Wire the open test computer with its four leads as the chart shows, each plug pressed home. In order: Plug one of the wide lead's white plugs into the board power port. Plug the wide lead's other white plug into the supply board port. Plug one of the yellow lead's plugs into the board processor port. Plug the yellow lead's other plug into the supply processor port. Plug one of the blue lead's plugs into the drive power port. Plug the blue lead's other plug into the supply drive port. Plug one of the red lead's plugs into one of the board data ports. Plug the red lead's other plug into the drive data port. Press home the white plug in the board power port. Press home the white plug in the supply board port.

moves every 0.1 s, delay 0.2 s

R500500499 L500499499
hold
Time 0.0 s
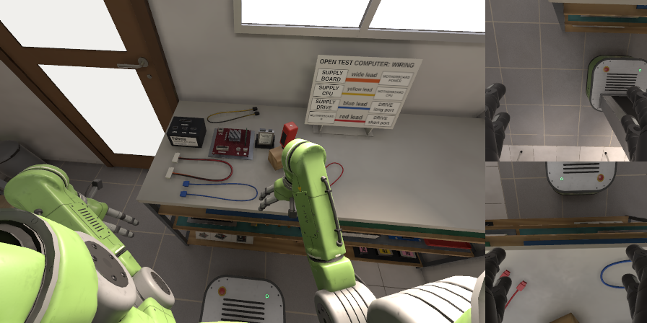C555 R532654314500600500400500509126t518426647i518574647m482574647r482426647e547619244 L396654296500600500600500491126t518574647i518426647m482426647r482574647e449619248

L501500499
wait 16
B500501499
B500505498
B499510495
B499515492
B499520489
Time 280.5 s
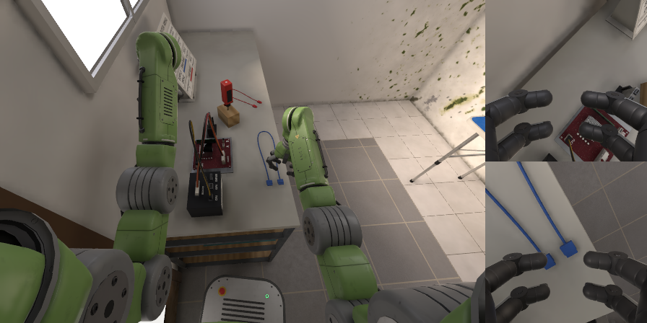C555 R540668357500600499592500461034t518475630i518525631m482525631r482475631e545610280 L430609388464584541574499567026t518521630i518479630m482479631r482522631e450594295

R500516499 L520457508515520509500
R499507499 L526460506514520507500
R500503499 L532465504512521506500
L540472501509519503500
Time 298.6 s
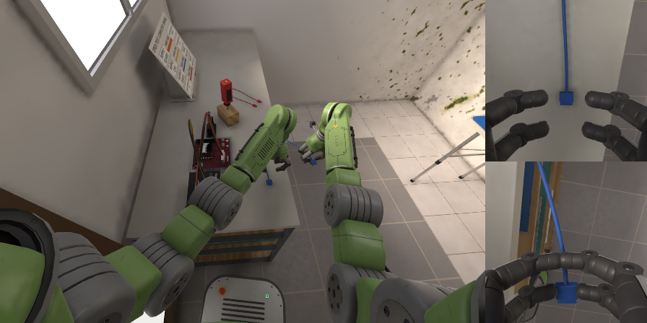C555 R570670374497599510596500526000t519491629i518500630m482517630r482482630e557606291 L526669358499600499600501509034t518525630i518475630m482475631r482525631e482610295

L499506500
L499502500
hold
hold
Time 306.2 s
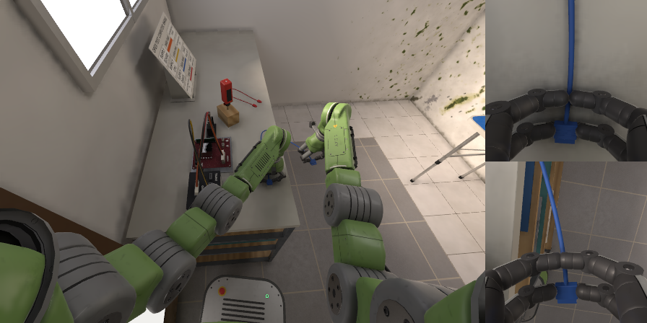C555 R569670374497599510596500526000t519491629i518500630m482517630r482482630e557606291 L526687358500600500600500509000t518510631i518495631m482482630r482518630e482617295

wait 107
R499498498 L499498499
R499495496502502500500 L499492499
R498491492504505501500 L499484499501500500500r500471480
R498485488509508502500 L497471498505501500500t500481484
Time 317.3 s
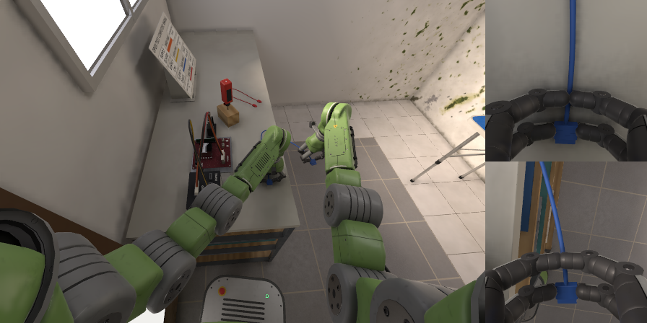C555 R569670374497599510597500526000t519491629i518500630m482517630r482482631e557606291 L526687358500600500600500509000t518510631i518495631m482482629r482518630e482617294

R498481486515511503500 L496462498510503501500
R498479484520512503500 L494461498516504501500
R497478484522513502500 L492467498521506501500
R497479484523513501500 L491476498524507501500
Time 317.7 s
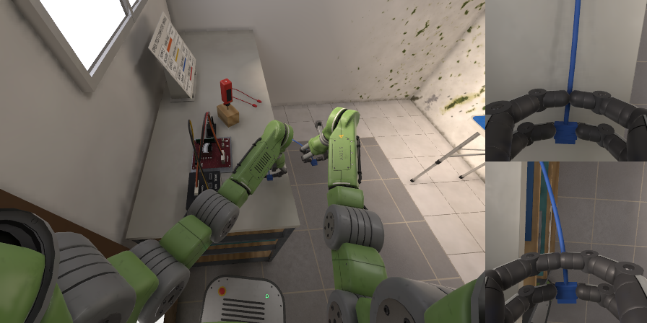C555 R569664370496596526599500514000t519491629i518500630m482517630r482482630e556611280 L525675358500600510600500506000t518510631i518495631m482482629r482518630e480616290

R497481485523513500500 L491481499525507501500
R498483486523513499500 L490484499525507500500
R498485486524513499500 L490484499525507499500
R497487485524513497500 L490484498525507499500
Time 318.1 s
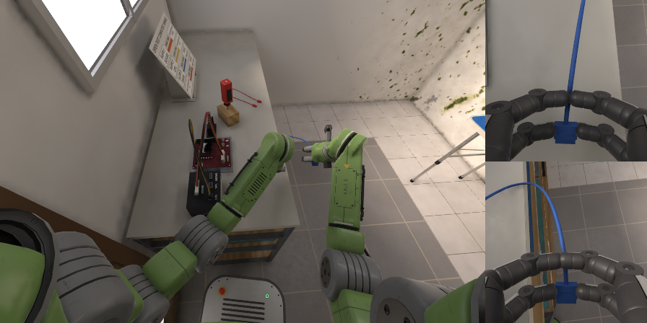C555 R569656365503583556600500495000t519491629i518500630m482517630r482482631e552620259 L522665360502591542600500497000t518510631i518495631m482482629r482518630e474623277

R496488484524512496500 L491483498525507498500
R497490483524512495500 L490484497526507497500
R497492483524512494500 L490484497526507496500
R496493483524512492500 L489484497526507495500
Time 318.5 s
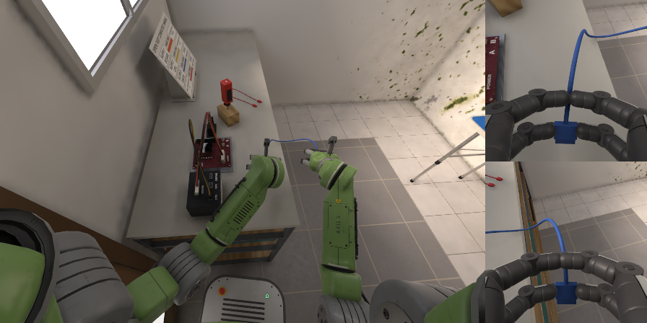C555 R569649360518560578597500478000t519491629i518500630m482517630r482482631e548627239 L518658360509572569599500487000t518510631i518495631m482482629r482518630e464632263

R495494484523511492500 L489484497525507495500
R494494486520509492500 L489485497525507495500
R495494488516507493500 L489485497524506494500
R496494490511504495500 L489486497521505494500
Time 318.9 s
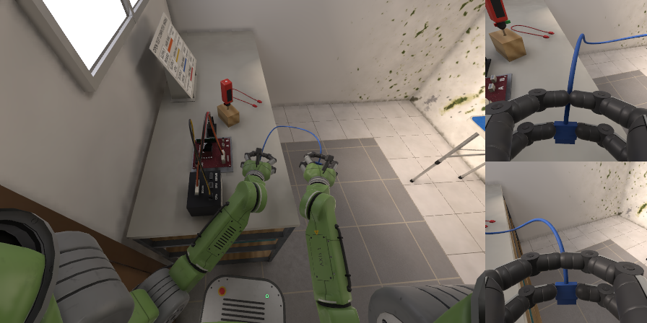C555 R568646353536532588593500462000t519491629i518500630m482517630r482482630e548632223 L514651360520543588597500477000t518510631i518495631m482482629r482518630e452637250

R497494493506502497500 L490487497516505495500
R498497496503501499500 L492489498511503497500m500528481
R500499498 L494491499506501498500
L497496499
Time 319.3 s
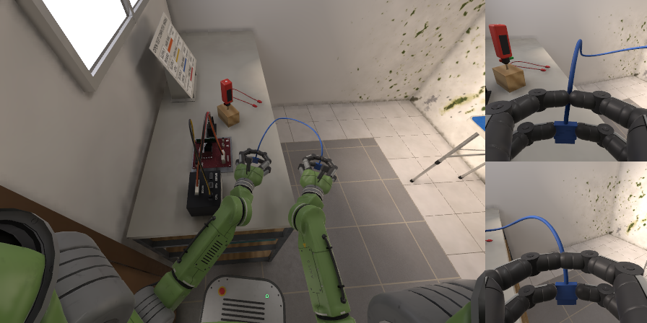C555 R567643350542517589590500457000t519491629i518500630m482517630r482482630e551636218 L510644359529518594596500470000t518510631i518495631m482482629r482517630e444640241

L499498499501500500500
hold
L500499500501500500500
hold
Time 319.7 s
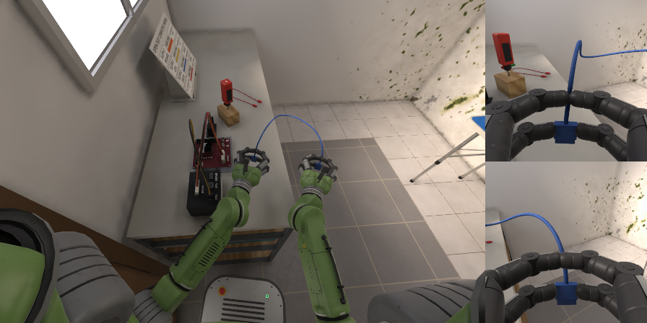C555 R567643350542517589590500457000t519491629i518500630m482517630r482482631e551636218 L509643359530514594595500470000t518510631i518495631m482482629r482518630e443641239

hold
hold
hold
R500500499
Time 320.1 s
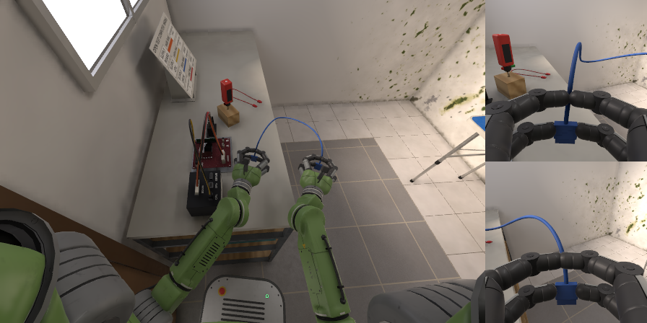C555 R567643350542517589590500457000t519491629i518500630m482517630r482482631e551636218 L509643359530514595595500470000t518510631i518495631m482482629r482518630e443641240

L500500499
R500500500
hold
hold
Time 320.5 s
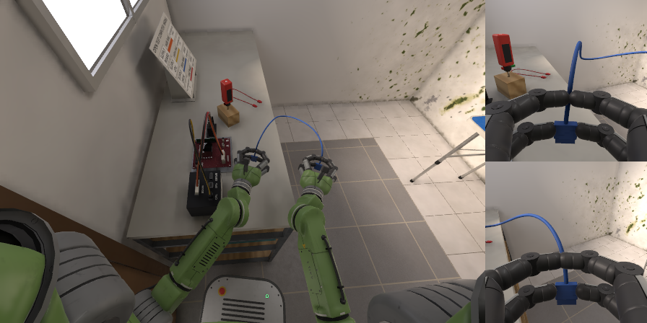C555 R567643350542517589590500457000t519491629i518500630m482517630r482482631e551636218 L509643359530514595595500470000t518510631i518495631m482482630r482518630e443641240

hold
hold
hold
hold
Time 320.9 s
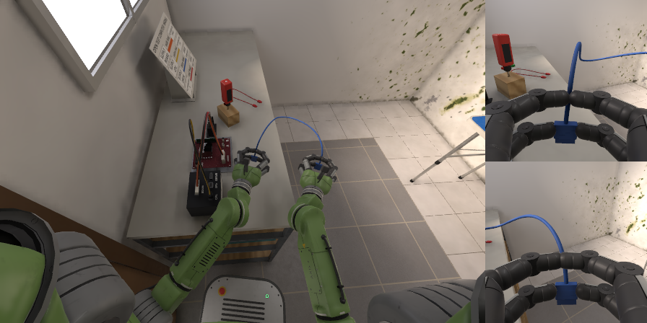C555 R567643350542517589590500457000t519491629i518500630m482517630r482482631e551636218 L510643359530514595595500470000t518510631i518495631m482482630r482518630e443641240

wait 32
Li500529474
hold
hold
hold
hold
hold
hold
hold
hold
hold
hold
hold
hold
hold
hold
hold
hold
hold
hold
hold
hold
R501498499501500499500 L499497499502500499500
R502496498503500498500 L498495498504500499500
R504493498507501497500 L496491498508499498500
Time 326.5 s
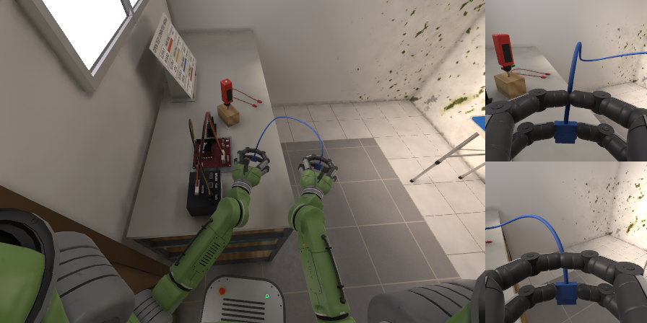C555 R567643350542517589590500457000t519491629i518500630m482517630r482482631e551636218 L510643359530513595595500470000t518510631i518495631m482482630r482518630e443641240

R506490497510501496500 L494487498511498497500
R507488497512501494500 L493485497513498496500
R508488497513501493500 L493485497514499496500
R508488498513502493500 L494486497513499496500
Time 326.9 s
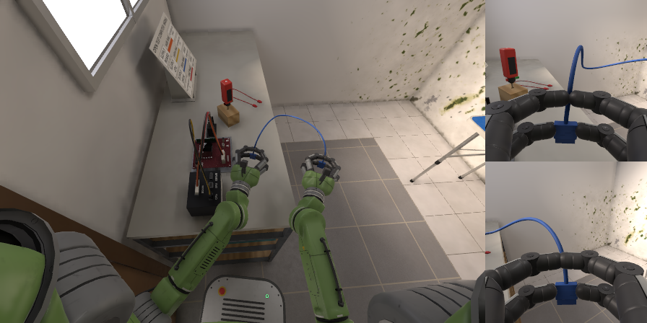C555 R569640349544506590590501456000t519491629i518500630m482517630r482482631e551637217 L508639358528501596596500472000t518510631i518495631m482482630r482518630e442643238

R507488498513502494500 L495489497511499497500
R506489498511501495500 L497492498508499498500
R505491498509501496500 L498495499505499498500
R503494498506501497500 L499496499
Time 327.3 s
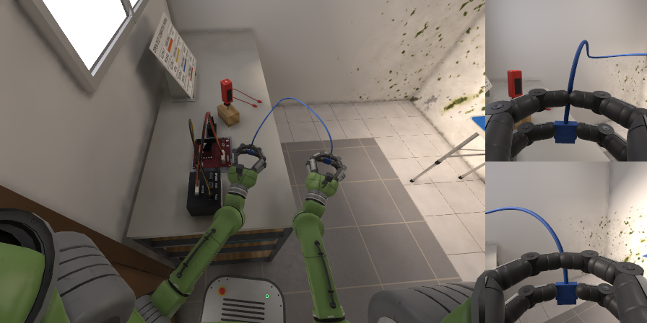C555 R572635348545486588589500455000t519491629i518500630m482517630r482482631e550641216 L505633357527484595596501473000t518510631i518495631m482482630r482518630e441646237

R501497498504500498500
hold
R500499499
hold
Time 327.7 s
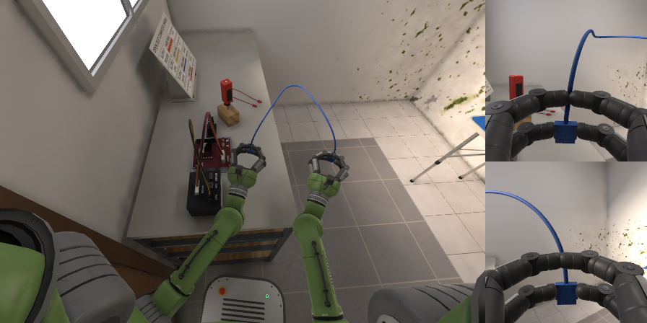C555 R573633348544478587589500454000t519491629i518500630m482517630r482482631e549643217 L505632357526481595596500474000t518510631i518495631m482482630r482518630e442647237

hold
hold
hold
hold
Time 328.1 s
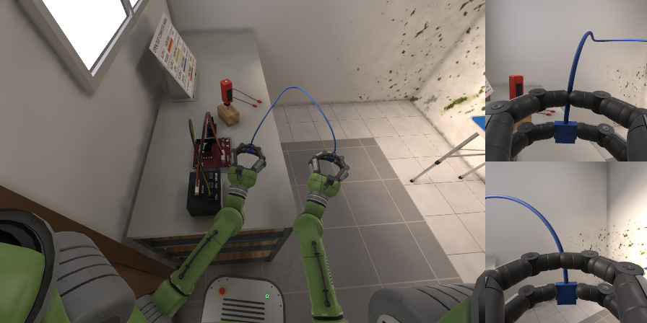C555 R573632348544477587589500454000t519491629i518500630m482517630r482482631e549643217 L505632357526481595596500474000t518510631i518495631m482482630r482518630e442647237

hold
hold
hold
hold
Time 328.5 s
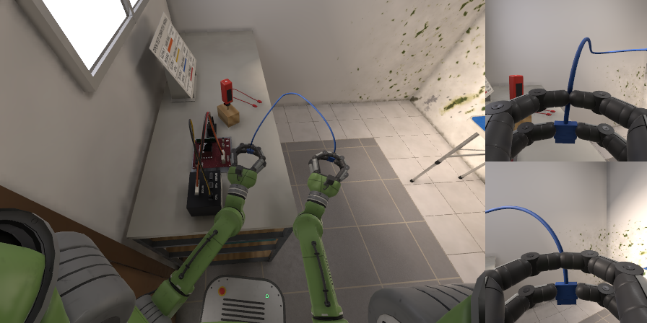C555 R573632348544477587589500454000t519491629i518500630m482517630r482482631e549643217 L505632357526481595596500474000t518510631i518495631m482482630r482518630e442647237

hold
hold
hold
hold
